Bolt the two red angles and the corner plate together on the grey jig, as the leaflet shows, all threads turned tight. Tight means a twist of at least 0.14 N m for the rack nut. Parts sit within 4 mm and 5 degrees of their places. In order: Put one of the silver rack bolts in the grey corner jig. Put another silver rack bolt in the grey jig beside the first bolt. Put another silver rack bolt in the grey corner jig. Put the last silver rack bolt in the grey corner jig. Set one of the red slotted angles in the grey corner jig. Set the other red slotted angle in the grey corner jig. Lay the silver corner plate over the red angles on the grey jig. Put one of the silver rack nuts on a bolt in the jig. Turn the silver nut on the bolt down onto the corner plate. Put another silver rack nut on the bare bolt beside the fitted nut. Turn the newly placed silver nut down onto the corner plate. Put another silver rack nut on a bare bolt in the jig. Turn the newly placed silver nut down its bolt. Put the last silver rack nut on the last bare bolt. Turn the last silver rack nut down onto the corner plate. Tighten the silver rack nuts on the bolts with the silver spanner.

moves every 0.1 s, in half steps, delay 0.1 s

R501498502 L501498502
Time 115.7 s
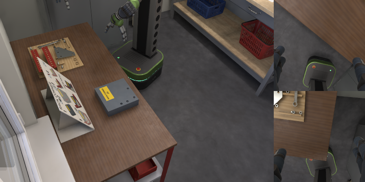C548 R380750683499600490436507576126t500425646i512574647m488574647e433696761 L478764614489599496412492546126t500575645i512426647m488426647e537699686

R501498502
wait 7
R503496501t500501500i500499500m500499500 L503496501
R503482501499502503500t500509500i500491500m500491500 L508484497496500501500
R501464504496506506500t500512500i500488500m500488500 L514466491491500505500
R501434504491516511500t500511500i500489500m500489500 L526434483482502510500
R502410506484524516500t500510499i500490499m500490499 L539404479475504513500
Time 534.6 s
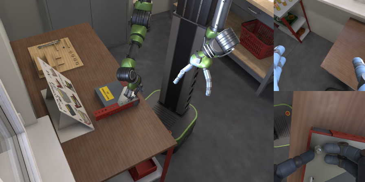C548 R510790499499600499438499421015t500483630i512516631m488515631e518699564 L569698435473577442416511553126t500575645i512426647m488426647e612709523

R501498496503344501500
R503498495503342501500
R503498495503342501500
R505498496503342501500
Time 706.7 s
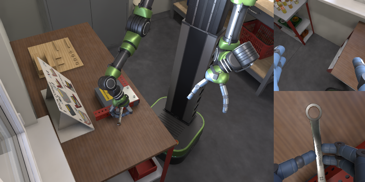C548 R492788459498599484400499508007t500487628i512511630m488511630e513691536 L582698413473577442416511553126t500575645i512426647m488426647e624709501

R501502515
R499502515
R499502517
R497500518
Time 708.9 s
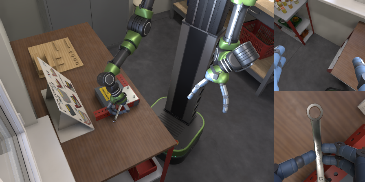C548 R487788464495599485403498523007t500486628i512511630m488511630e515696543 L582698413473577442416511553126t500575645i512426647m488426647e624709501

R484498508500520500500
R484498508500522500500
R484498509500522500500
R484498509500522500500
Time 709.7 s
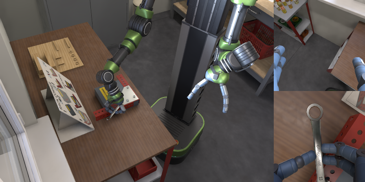C548 R483788466492599487410498544007t500486628i512511629m488511630e516698547 L582698413473577442416511553126t500575645i512426647m488426647e624709501

R485498511498520501500
R485498511500520500500
R485498513500522500500
R485498513500522500500
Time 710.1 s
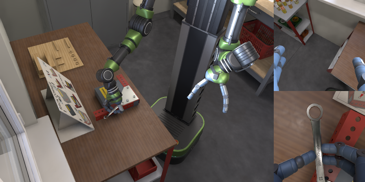C548 R481788467490599487416498554007t500486628i512511629m488511630e517699550 L582698413473577442416511553126t500575645i512426647m488426647e624709501

R485498513500522500500
R485498513500522500500
R486498515500522500500i500490494
R488498515498522501500
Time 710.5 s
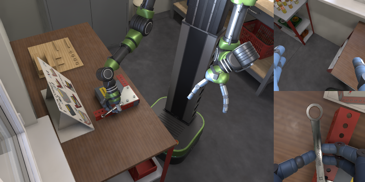C548 R479788469489599489423498563007t500486628i512511629m488511630e518701552 L582698413473577442416511553126t500575645i512426647m488426647e624709501

R488498515498520501500
R488498515500520500500
R488500515500520500500
R489500516500522500500
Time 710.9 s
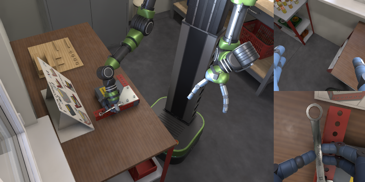C548 R477788470487599490430499572007t500486628i512511629m488511630e519702554 L582698413473577442416511553126t500575645i512426647m488426647e624709501

R489500516500522500500
R489498516500522500500
R489498518500522500500
R489498518500522500500
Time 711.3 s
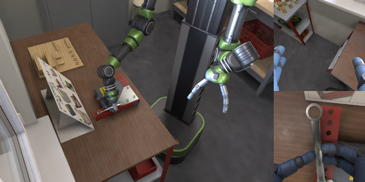C548 R475788472486599491439499579007t500486628i512511629m488511630e520703556 L582698413473577442416511553126t500575645i512426647m488426647e624709501

R489500518498522501500
R489500518500522500500
R492500520500522500500
R492498520500522500500
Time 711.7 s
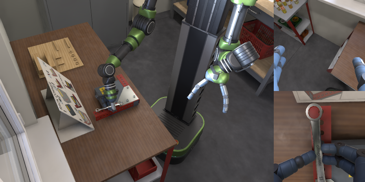C548 R474788474485599493448499586007t500486628i512511629m488511630e522704559 L582698413473577442416511553126t500575645i512426647m488426647e624709501

R492500520500522500500
R492500520500522500500
R492500521500522500500
R492498521500522500500
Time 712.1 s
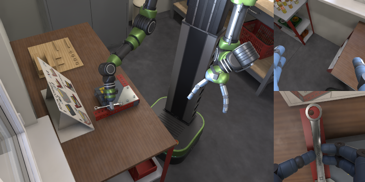C548 R472788476485599495459499591007t500486628i512511629m488511630e523705561 L582698413473577442416511553126t500575645i512426647m488426647e624709501

R494498521500522500500
R494500521498520501500
R494500521498520501500
R494500521500520500500
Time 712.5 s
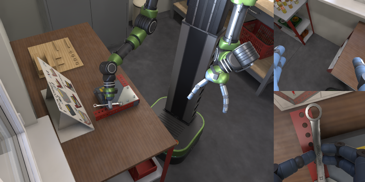C548 R472788479484599496469499595007t500486628i512511629m488511630e525706563 L582698413473577442416511553126t500575645i512426647m488426647e624709501

R497500522500522500500
R497500522500522500500
R501498502500500500500
R501498497500492500500
